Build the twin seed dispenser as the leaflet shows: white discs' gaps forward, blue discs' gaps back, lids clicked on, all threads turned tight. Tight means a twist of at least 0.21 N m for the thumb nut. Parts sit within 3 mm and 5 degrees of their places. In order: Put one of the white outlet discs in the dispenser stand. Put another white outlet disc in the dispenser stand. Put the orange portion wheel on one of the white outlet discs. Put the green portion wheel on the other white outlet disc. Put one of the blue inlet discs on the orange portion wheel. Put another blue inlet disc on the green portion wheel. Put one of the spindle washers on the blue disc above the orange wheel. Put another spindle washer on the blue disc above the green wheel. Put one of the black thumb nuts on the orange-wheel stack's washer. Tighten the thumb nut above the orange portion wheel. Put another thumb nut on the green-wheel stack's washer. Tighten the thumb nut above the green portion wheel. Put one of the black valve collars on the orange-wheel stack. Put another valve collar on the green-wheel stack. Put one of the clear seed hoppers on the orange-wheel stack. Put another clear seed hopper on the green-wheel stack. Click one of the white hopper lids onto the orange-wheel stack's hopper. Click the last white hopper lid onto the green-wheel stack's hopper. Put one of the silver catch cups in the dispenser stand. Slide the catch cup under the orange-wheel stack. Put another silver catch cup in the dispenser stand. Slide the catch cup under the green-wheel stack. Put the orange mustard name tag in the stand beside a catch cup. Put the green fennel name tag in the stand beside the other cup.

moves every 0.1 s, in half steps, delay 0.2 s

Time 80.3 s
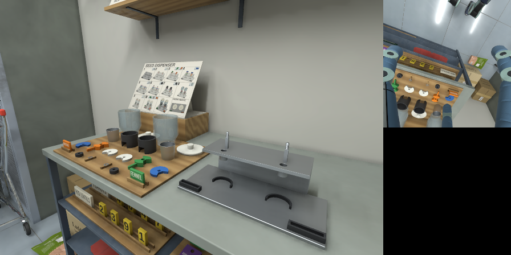C516 R362509359500600501428500569142t500418647i571541647m429541647e300421305

hold
B501499500
B503496501
B507492503
B511488504
B515484504
B518481505
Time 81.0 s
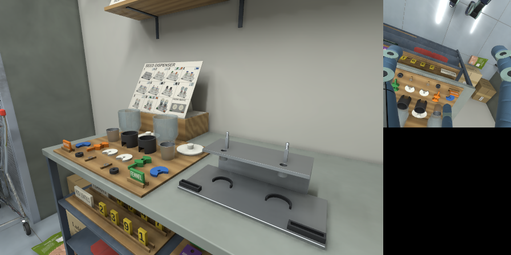C516 R364509359500600501427500569142t500418647i571541647m429541647e302421305

B520478507
B523475508
B526471509
B529469509
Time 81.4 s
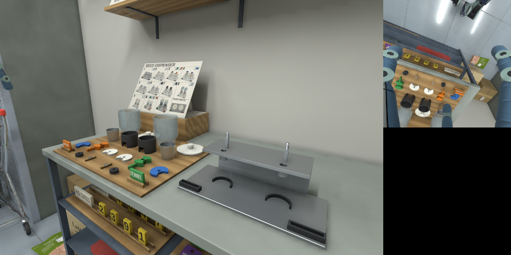C516 R374509360500600501426500568142t500418647i571541647m429541647e313421304

B530467510
B532465511
B533464511
B535463511
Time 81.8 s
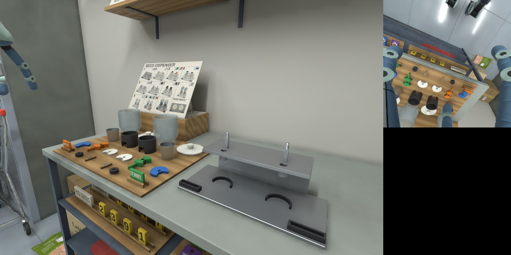C516 R391509362500600501424500565142t500418647i571541647m429541647e331421304

B535462511
B535462511
B535461512
B534463512
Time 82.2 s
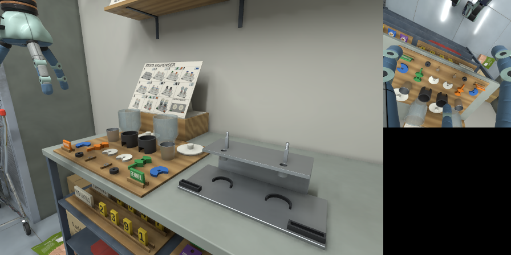C516 R411509365500600501422500563142t500418647i571541647m429541647e352421305

B534463511
B532465510
B531467510
B529469510
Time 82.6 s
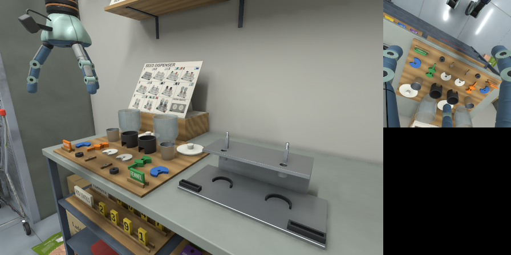C516 R431509368500600501420500560142t500418647i571541647m429541647e375421307

B527471509
B524473508
B521477507
B517481506
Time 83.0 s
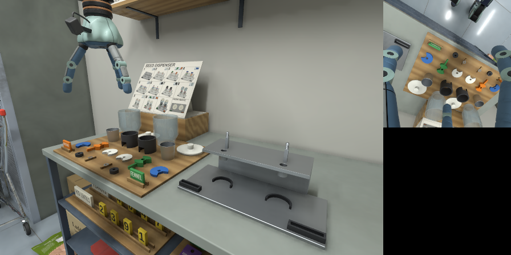C516 R447509372500600501418500558142t500418647i571541647m429541647e393421309

B515484505
B511488504
B508491502
B504495501
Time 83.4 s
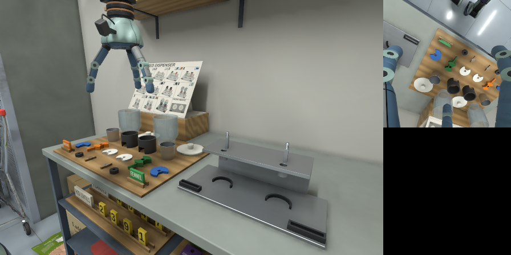C516 R458509374500600501417500556142t500418647i571541647m429541647e405421310

hold
hold
hold
hold
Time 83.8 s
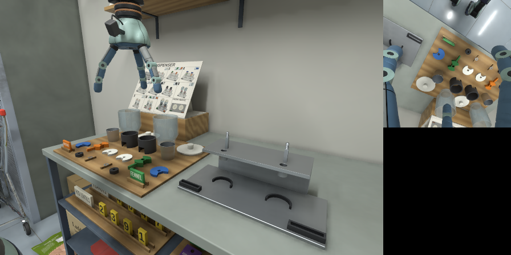C516 R461509375500600501417499556142t500418647i571541647m429541647e408421310

hold
hold
hold
hold
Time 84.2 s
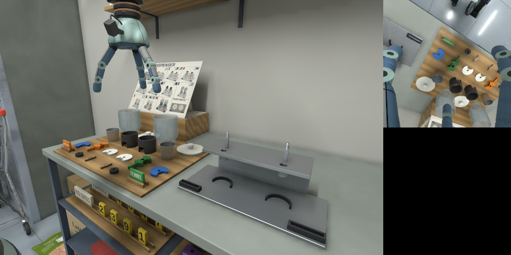C516 R461509375500600501417500556142t500418647i571541647m429541647e408421310

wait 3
R486518517500496500500t500504500i496498500m504498500
R473540537500490500500t500512500i490494500m510494500
R460558558500484500500i490494500m510494500
R450570570500482500500t500510499i491495499m509495499
R444578575500482500500t500506500i491495500m509495500
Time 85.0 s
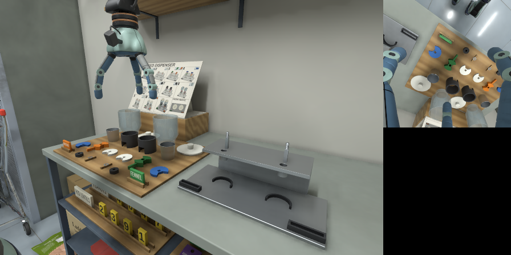C516 R457515380500600500414500552131t500426647i564537647m436537647e410421313

R442580577500480500500t500505500i490495500m510495500
R442580577502480501500t500505500i490494500m510494500
R444578575502480501500t500507500i490494500m510494500
R444578575502480501500t500508500i490494500m510494500
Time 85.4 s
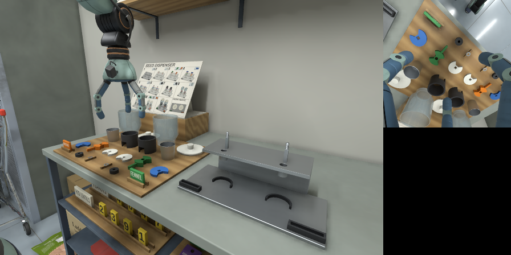C516 R445531396500600499408501539108t500435647i552530647m448530647e416424325

R444580578502480501500t500508500i490494499m510494499
R444578578503480500500t500508500i490494495m510494495
R444578575503480500500t500509500i490494491m510494491
R445578574502482501500t500509500i489494487m511494487
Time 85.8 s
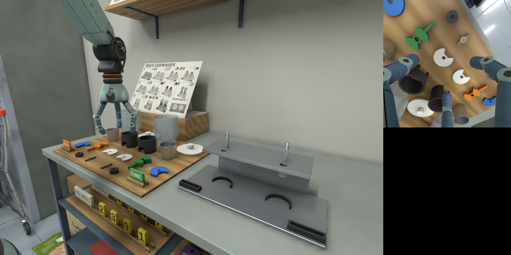C516 R433548412500600499403500524083t500445647i540523646m460523646e418432344

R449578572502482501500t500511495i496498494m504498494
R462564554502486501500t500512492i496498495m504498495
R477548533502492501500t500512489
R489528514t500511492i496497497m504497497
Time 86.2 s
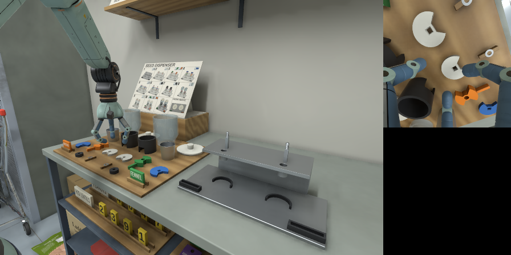C516 R421565428500600499401500511057t500457644i529517635m471517635e416443362

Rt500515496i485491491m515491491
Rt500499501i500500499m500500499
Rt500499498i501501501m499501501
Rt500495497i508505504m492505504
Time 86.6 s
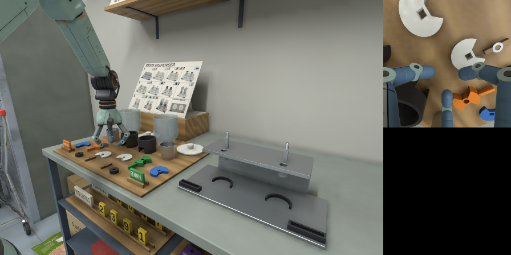C516 R419570431500600500400500509033t500474635i520511629m480511629e415448368

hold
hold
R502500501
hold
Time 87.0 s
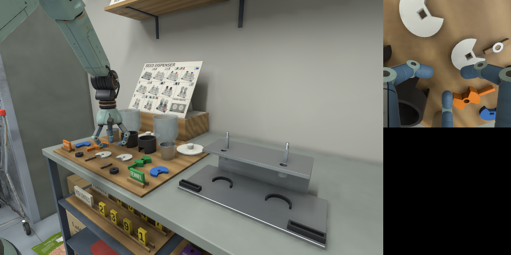C516 R419570431500600500400500509046t500469633i527516633m473516633e416448368

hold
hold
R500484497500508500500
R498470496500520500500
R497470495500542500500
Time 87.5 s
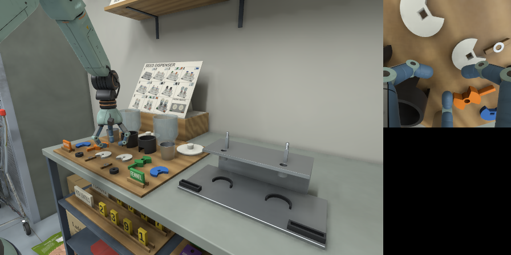C516 R419570431500600500400500509047t500468633i527516633m473516633e416448368

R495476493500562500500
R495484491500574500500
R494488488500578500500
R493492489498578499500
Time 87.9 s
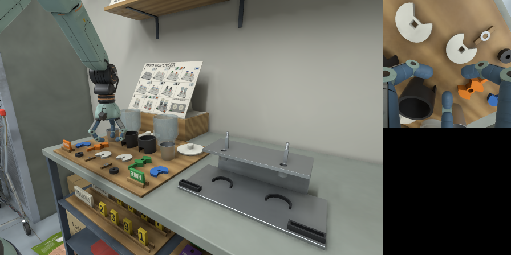C516 R419564430500600500407500537047t500468633i527516633m473516633e415445364

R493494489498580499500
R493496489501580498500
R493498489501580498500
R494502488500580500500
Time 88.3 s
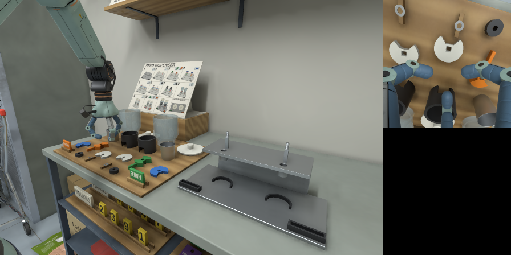C516 R417562427500600500444500583047t500468633i527516633m473516633e414443362

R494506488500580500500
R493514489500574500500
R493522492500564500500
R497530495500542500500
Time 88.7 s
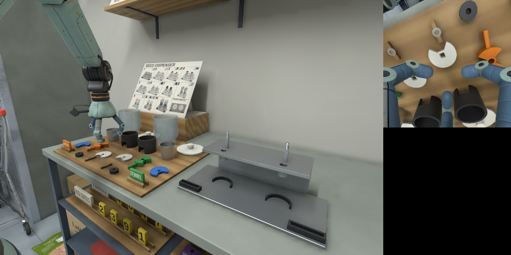C516 R416562425500600500502500600047t500468633i527516633m473516633e414442361

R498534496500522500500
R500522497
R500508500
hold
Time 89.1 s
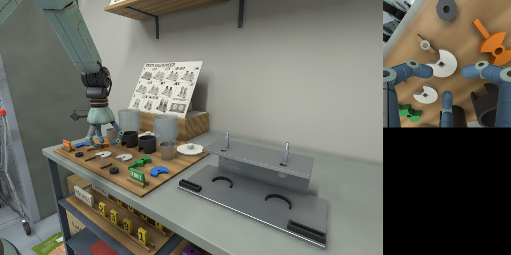C516 R415568423500600500535500594047t500468633i527516633m473516633e414444363

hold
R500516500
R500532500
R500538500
